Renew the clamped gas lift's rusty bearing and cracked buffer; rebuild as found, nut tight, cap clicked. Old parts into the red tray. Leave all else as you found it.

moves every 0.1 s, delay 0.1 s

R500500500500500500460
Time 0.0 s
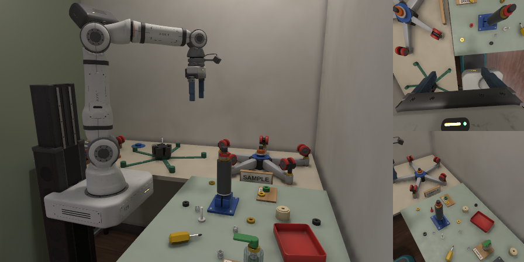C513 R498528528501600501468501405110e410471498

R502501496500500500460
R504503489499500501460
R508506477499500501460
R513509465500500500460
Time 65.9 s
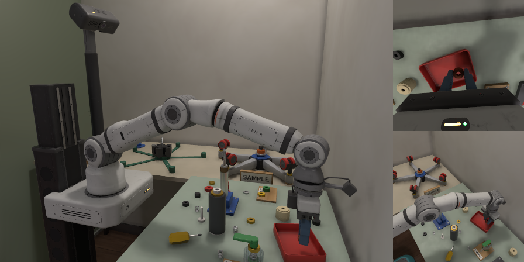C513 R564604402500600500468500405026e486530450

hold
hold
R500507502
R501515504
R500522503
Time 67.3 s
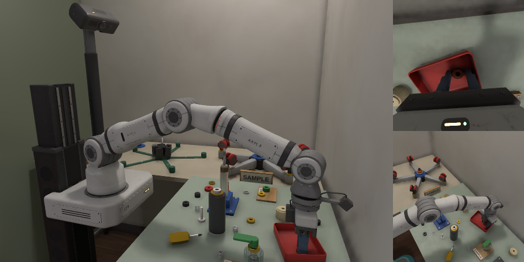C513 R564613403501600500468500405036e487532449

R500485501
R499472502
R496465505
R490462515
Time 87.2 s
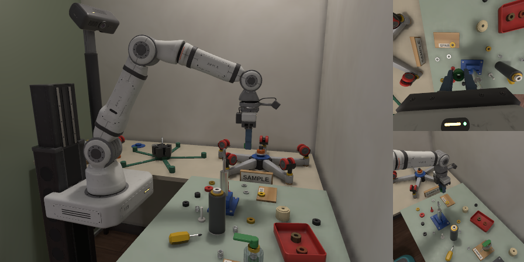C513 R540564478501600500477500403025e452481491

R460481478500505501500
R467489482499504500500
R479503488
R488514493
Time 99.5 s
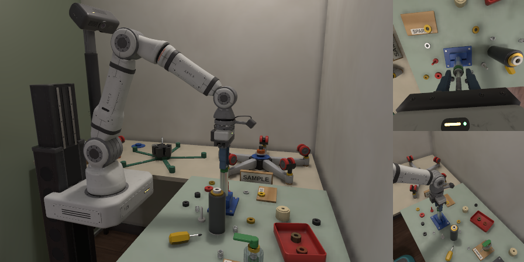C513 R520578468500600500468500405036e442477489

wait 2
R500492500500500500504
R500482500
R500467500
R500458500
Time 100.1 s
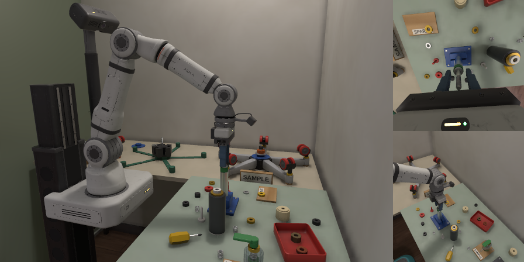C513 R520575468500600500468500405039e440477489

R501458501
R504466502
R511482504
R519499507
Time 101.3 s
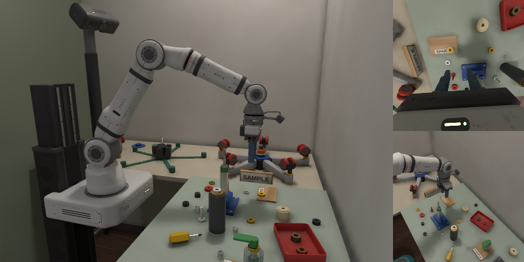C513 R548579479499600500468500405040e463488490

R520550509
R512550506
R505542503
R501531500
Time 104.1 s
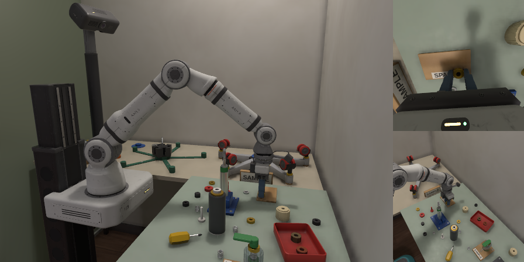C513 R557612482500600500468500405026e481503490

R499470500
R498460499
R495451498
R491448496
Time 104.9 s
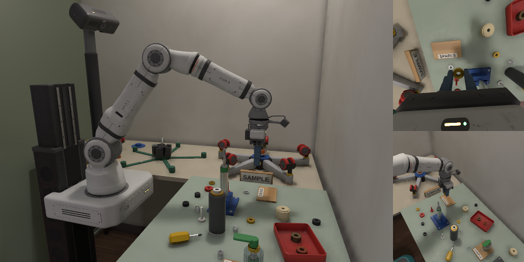C513 R550578480500600500469500405026e466489490

R463462485
R460467484
R458470483
R460473484
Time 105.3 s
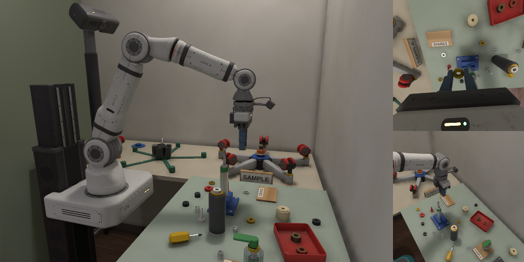C513 R535563474501600500469500405026e450480490

R465480486
R473490489
R483503493
R491511496
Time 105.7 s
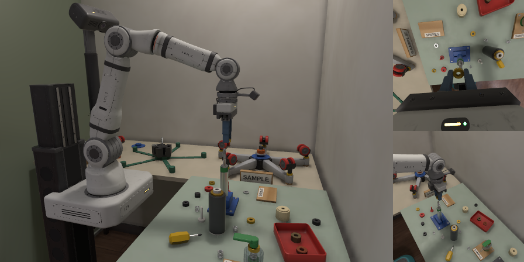C513 R521557468501600500469500405026e436475490

R497512499
R500507500
hold
R500501500
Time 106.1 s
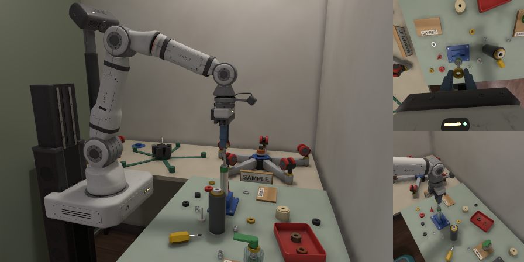C513 R520561468500600500469500405026e435475490

hold
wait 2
R500501500
R500503500
R500505500
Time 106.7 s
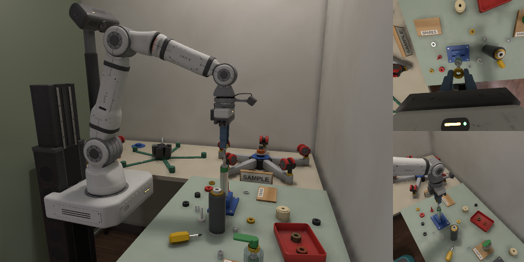C513 R520561468500600500469500405026e435475490

R500505500
R500504500
R500504500
hold
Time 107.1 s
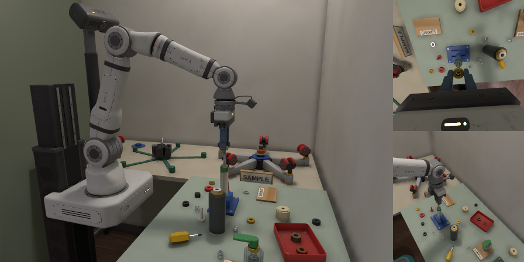C513 R520563468500600500469500405026e436475490

R500501500
hold
hold
R500506500
R500513500
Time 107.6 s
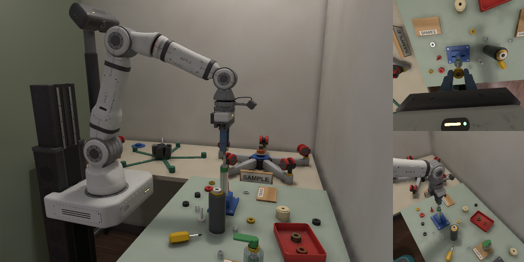C513 R520564468500600500469500405026e436475490

R500522500
R499526500
R499524500
R499518500
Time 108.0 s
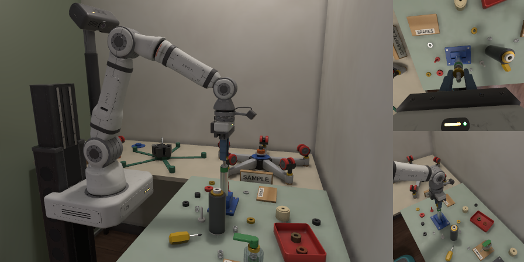C513 R520573468500600500469500405026e439476489

R499511501
R499505501500500500514
R499501500
hold
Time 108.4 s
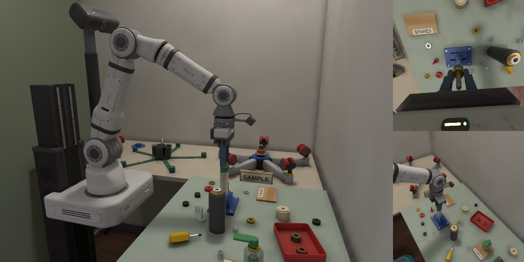C513 R520577468501600500468500405028e440477489

R500500500
hold
hold
R500492500
R500483500
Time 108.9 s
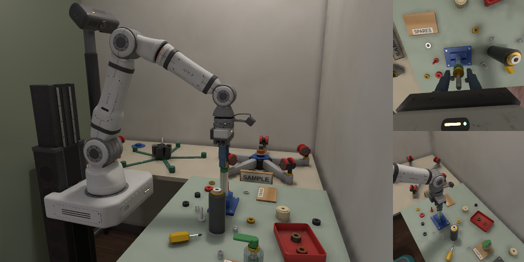C513 R520577468500600500468500405040e440477489

R500469500
R501460500
R503460501
R505468505500500501496
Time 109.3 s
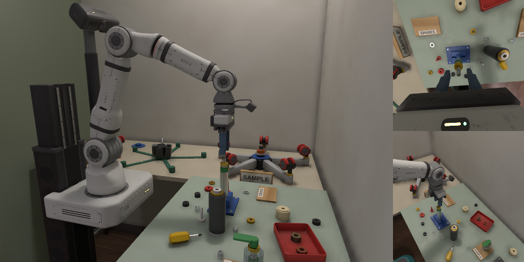C513 R520564468501600500469500405040e436475490

R513483513
R522496522
R531511530
R534521534
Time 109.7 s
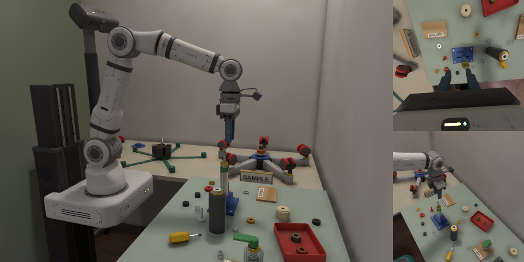C513 R527558474500600500469500405036e438476491

R532532532
R528540528
R522547522
R517551518
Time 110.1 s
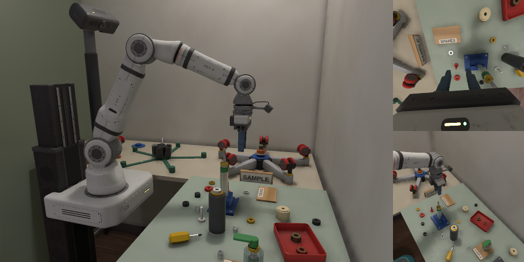C513 R539572487499600500469499405036e452481493

R512554513
R508555509
R505554505
R502551503
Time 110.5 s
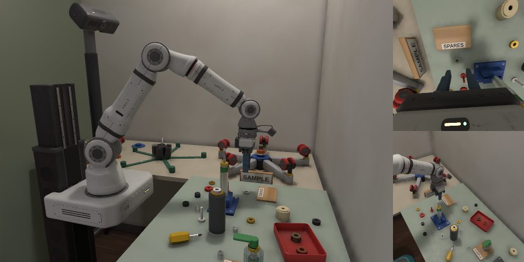C513 R544594492499600500468500405036e464488495

R500542502
R500530501
R500516500
R500507500
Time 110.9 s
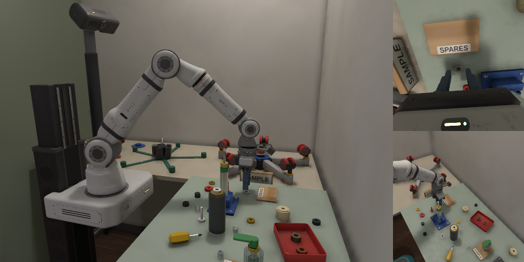C513 R545610492500600500468500405036e472494495

hold
R500500500
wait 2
R500506500
R500511500
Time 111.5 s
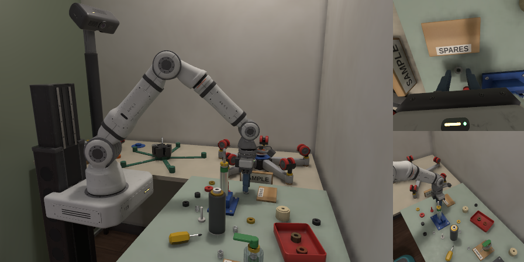C513 R545611492500600500468500405036e473495495

R499511500
R499505500
hold
R500500500
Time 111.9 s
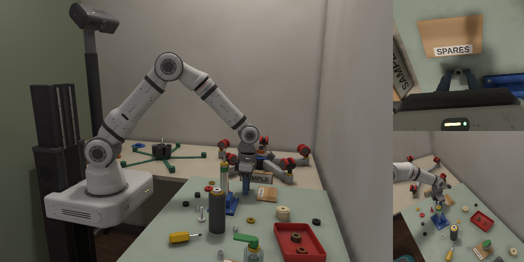C513 R545614492500600500468500405036e475496495

R500500500500500500464
R500500500
hold
hold
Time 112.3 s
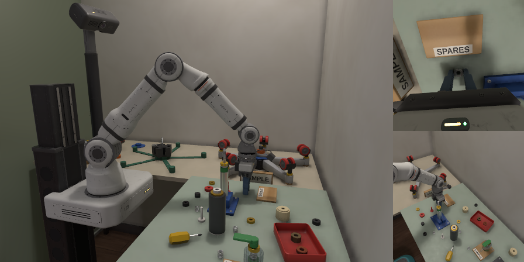C513 R545614492500600500468500405022e475496495

hold
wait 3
R500493500
R500484500
R500471500
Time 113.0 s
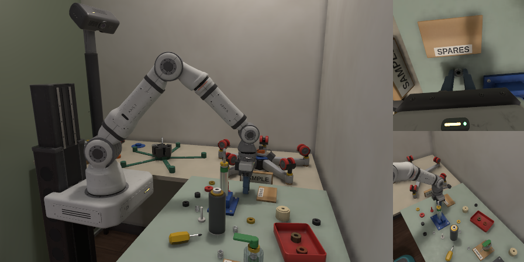C513 R545613492500600500468500405022e475496495

R499461499
R498451497
R496448495
R494447494
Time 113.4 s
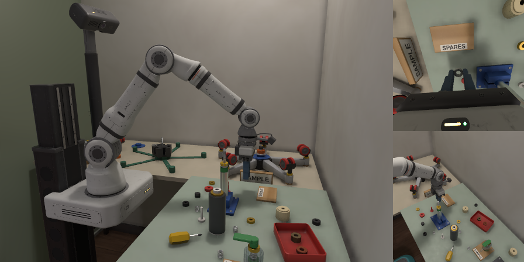C513 R544596491500600500468500405022e467490495

R492448492
R488449488
R485451483
R480455479
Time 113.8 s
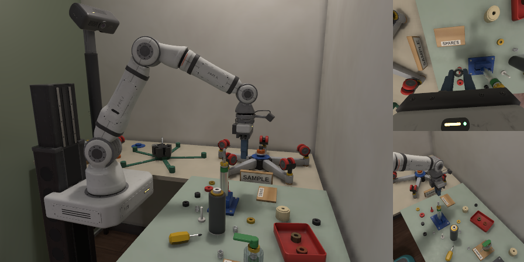C513 R540575487500600500469500405022e456483494

R476459476
R471466471500500500500
R469473468
R470484470
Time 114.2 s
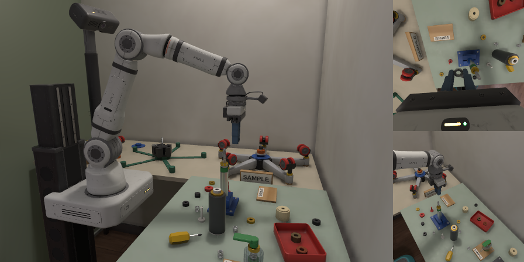C513 R530559477500600500469500405022e443478492

R475494475
R484506484
R491512492
R497512497
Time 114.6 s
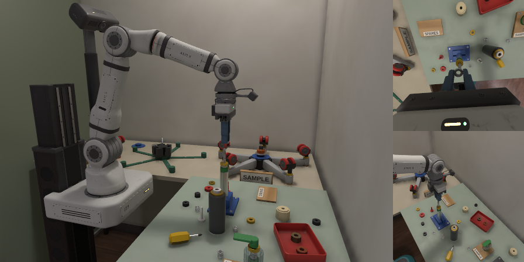C513 R521558468500600500469500405022e435475490

R499507499
hold
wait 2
R500501501
R500503501
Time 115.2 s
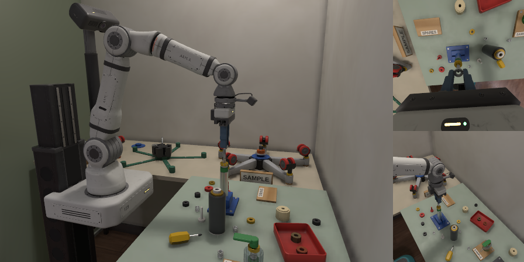C513 R520561468500600500469500405022e435475490

R500504500
R500504500
R500504500
R500505500
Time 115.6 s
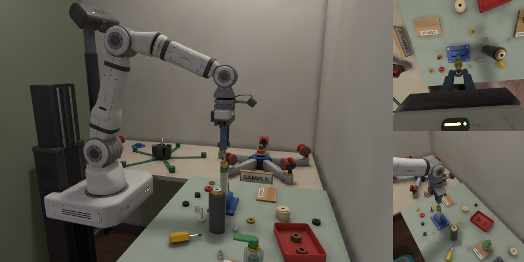C513 R520562468500600500469500405022e436475490

R500504500
hold
hold
hold
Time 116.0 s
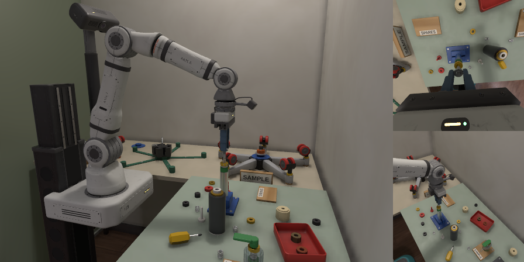C513 R520564468500600500469500405022e436475490

R500505500
R500511500
R500518500
R499522500
R499520500
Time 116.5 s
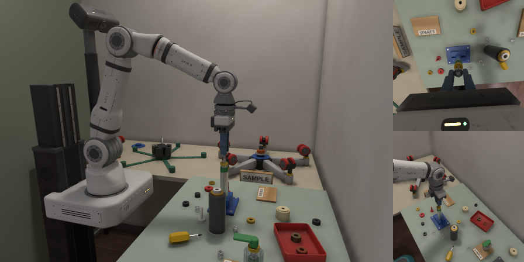C513 R520568468500600500469500405022e437476490

R500515500
R500508500
R500504500500500500514
hold
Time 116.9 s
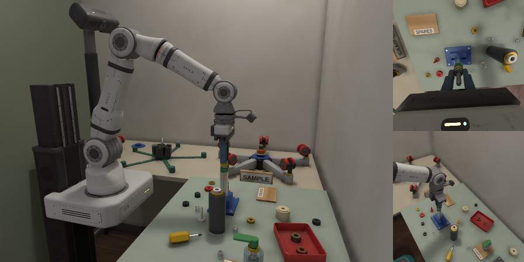C513 R520574468500600500468500405022e440477489

hold
hold
hold
hold
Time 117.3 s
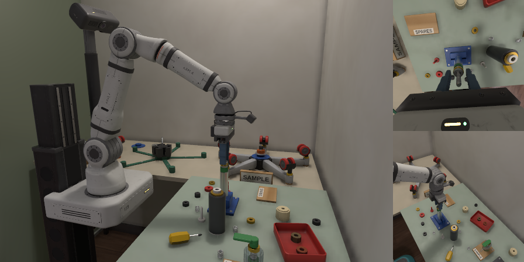C513 R520575468500600500468500405036e440477489

R500492500500500500530
R500483500
R500471500
R500463499
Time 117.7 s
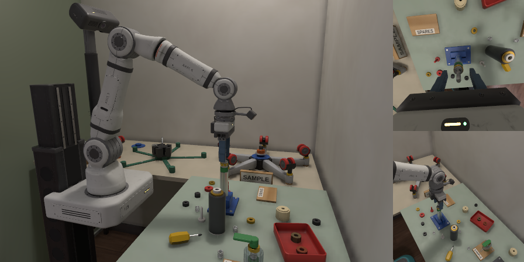C513 R520570468500600500468500405058e439476489

R499466496
R498475491
R495489479
R492501466
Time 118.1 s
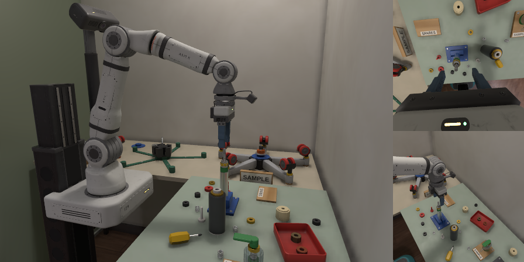C513 R520558465500600500469500405066e435475490

R489511455
R488517450
R488521448
R488523450500500500500
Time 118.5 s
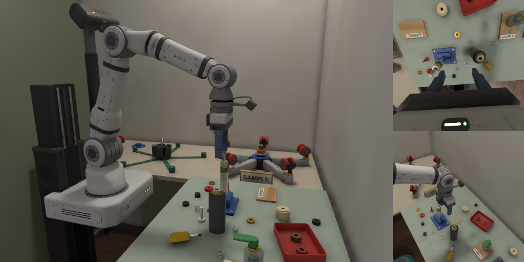C513 R515563447500600500469500405066e436476485

R490526457
R492528468
R495527482
R498522493
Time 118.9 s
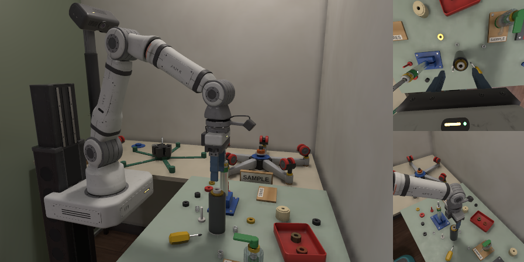C513 R512574431500600501469501405066e440478477

R499514500
R500507501
hold
hold
